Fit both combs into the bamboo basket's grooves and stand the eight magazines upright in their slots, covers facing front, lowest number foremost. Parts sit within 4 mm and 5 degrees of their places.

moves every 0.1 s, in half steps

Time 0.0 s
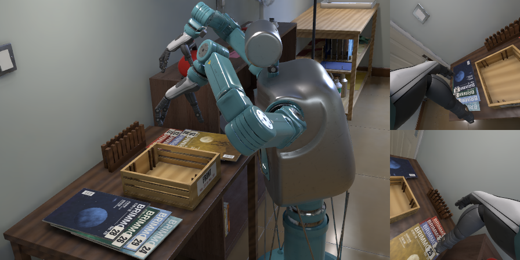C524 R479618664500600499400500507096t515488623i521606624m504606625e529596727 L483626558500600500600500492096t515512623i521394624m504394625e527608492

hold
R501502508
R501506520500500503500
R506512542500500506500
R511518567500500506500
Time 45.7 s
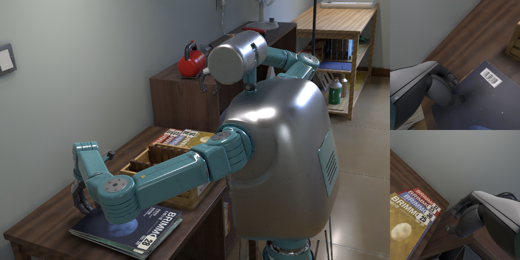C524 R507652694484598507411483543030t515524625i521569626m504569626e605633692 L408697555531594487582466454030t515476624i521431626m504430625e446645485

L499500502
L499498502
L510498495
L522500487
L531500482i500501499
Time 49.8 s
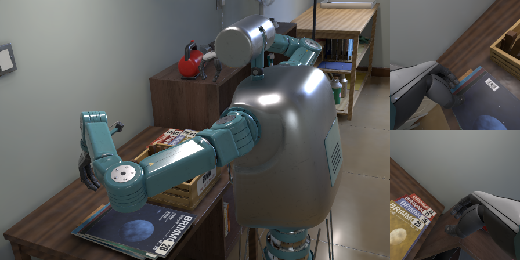C524 R508637693484598508411482543030t515524625i521569626m504569626e606617691 L419670549531594487582467454030t515476624i521430626m504431625e453632479

R500460500e500458500 L500460500e508468507
R500458500e500456500 L500458500e508466507
R500458500e500458500 L500458500e508466507
R500462500e500460500 L500462500e508466507
R500460500e500458500 L500460500e508466507
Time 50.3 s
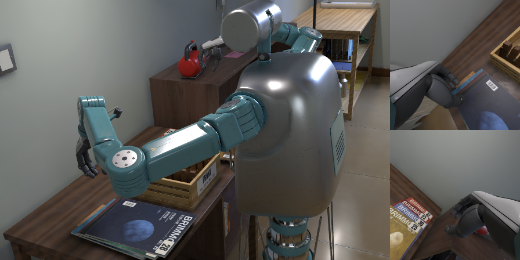C524 R508626693484598508411482543030t515524625i521569626m504569626e606606691 L419659549530594487582467454030t515476624i521430626m504431625e455623481

R500458500e500458500 L500458500e508466507
R500458500e497460500 L499460502e506466508
R499460502e497462500 L499462502e506468508
R497462500e497462500 L500460500e506470508
R500462500e497462500 L500462500e506470508
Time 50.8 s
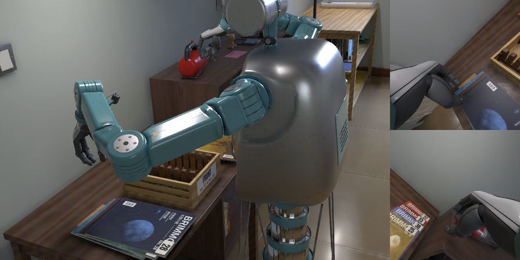C524 R508615693484598508411482543030t515524625i521569626m504569626e605595691 L419648549531594487582467454030t515476624i521430626m504431625e457614483

R500466500498502499500e498464499 L500466500e506474508
R499474502e500464500 L500474500500500497500e508476509
R497486500e501476498 L499486502e506490508
L497498500e503502505
hold
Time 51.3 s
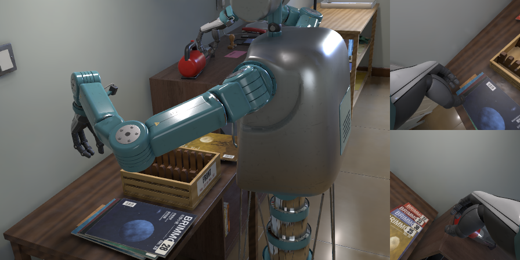C524 R508609693485599508412483544030t515524625i521569626m504569626e605588691 L419643549532594487582466454030t515476624i521430626m504431625e459610485

R499498502
hold
hold
B500499504
B498497516
